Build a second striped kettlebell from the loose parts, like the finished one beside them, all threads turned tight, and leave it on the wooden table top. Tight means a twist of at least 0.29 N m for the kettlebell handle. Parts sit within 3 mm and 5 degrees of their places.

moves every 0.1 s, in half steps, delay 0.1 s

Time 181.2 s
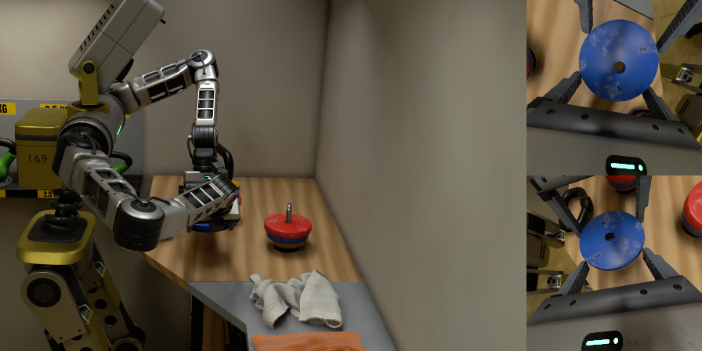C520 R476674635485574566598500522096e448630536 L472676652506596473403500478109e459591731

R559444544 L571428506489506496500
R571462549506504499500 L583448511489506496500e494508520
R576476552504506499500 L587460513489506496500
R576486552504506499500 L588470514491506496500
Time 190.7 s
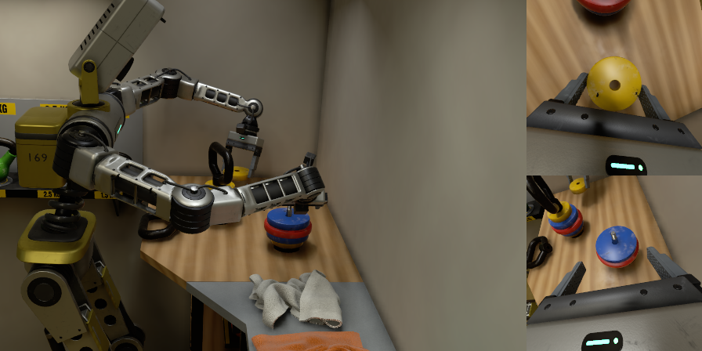C520 R528662645492559580600500510110e470633564 L489681748482593468413500549089e429614771

L544470406500466500500e532480478
L542472406500468500500
L543470404500468498500
L542472406500468498500
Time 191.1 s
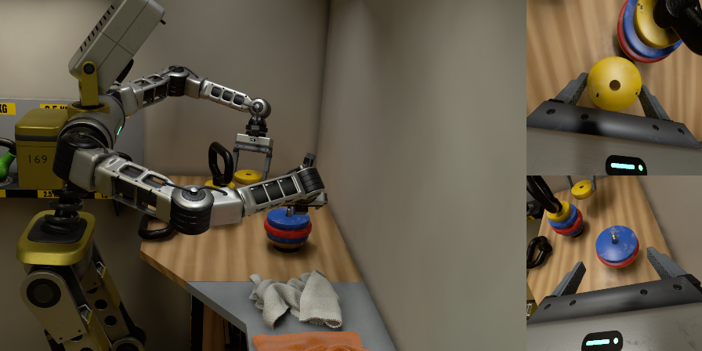C520 R528662645492559580600500510110e470634564 L499676727490593464403500526089e436611767

L542472406498468500500
L542474406498468500500
L544474406500466498500e543476455
L542472408500466498500e543472449
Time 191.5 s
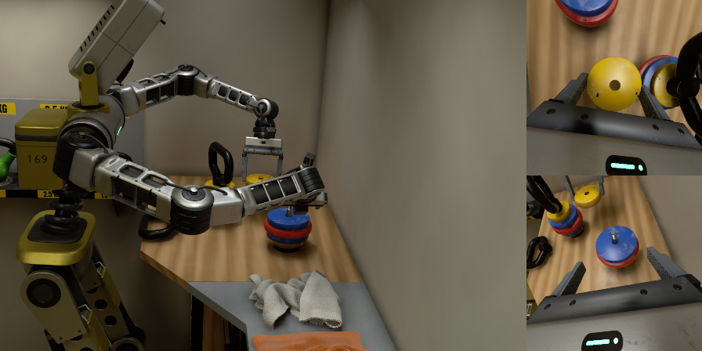C520 R528662645492559580600500510110e470634564 L508671706499593463400500502089e445608759

L542472408498468500500e542474443
L542474408498468500500
L542474408500468498500
L540476408500468498500
